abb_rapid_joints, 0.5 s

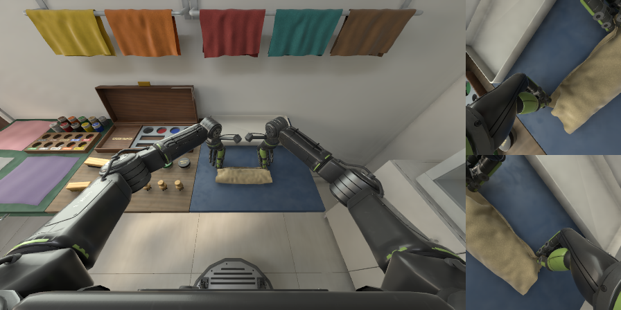R joints 57 21 -58 67 51 -85 24, 547 -143 824, -46 -10 -88, 86 19 -47, 0, tips 15 41 125, 23 51 126, 4 50 126, -12 47 122, -28 49 109. L joints 65 13 -74 61 60 -79 30, 547 68 820, -45 13 -88, -85 23 47, 0, tips 15 -48 124, 24 -49 125, 5 -45 125, -13 -47 122, -28 -49 109. Torso joints 438. Base. Head 0 49. Camera 103 0 1405, 66 0 -75, 0 -100 0
T_ROB_R: MoveAbsJ [56.9,21.2,-57.8,67.2,51.2,-84.8,23.6], vmax, fine, tool0;
T_ROB_R: g_MoveTo 0.0;
T_ROB_R: Set_thumb [15.0,40.6,125.2];
T_ROB_R: Set_index [23.2,51.1,126.0];
T_ROB_R: Set_middle [4.2,50.2,126.5];
T_ROB_R: Set_ring [-12.4,46.9,121.7];
T_ROB_R: Set_little [-28.0,48.9,109.3];
T_ROB_L: MoveAbsJ [65.3,13.4,-74.1,60.8,59.6,-78.7,30.3], vmax, fine, tool0;
T_ROB_L: g_MoveTo 0.0;
T_ROB_L: Set_thumb [14.7,-47.6,124.2];
T_ROB_L: Set_index [24.5,-49.0,125.3];
T_ROB_L: Set_middle [4.8,-45.3,124.6];
T_ROB_L: Set_ring [-12.8,-47.3,121.7];
T_ROB_L: Set_little [-27.9,-49.1,109.3];
Set_torso [438.3];
Set_base [0.0,0.0,0.0];
Set_head [0.1,48.7];

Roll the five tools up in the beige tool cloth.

T_ROB_R: Set_thumb [17.5,63.9,115.9];
T_ROB_R: Set_index [19.7,36.6,120.0];
T_ROB_R: Set_middle [4.5,42.8,122.8];
T_ROB_R: Set_ring [-12.4,46.8,121.7];
T_ROB_R: Set_little [-28.0,48.9,109.4];
T_ROB_L: MoveAbsJ [65.3,13.4,-74.1,60.9,59.6,-78.8,30.4], vmax, fine, tool0;
T_ROB_L: g_MoveTo 0.1;
T_ROB_L: Set_thumb [17.1,-66.4,116.1];
T_ROB_L: Set_index [19.7,-37.1,120.3];
T_ROB_L: Set_middle [4.8,-41.0,122.5];
T_ROB_L: Set_ring [-12.8,-47.5,121.8];
